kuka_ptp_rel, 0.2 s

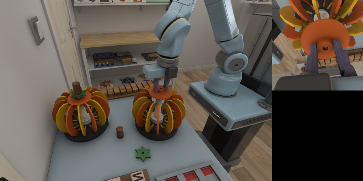R joints 23 28 53 111 -44 63 -64, 484 129 1029, 1 0 -100, 100 0 1, 27. Torso joints 523. Camera 705 519 1311, -24 -79 -56, -96 28 1

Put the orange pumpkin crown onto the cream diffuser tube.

GRIP(17.0)
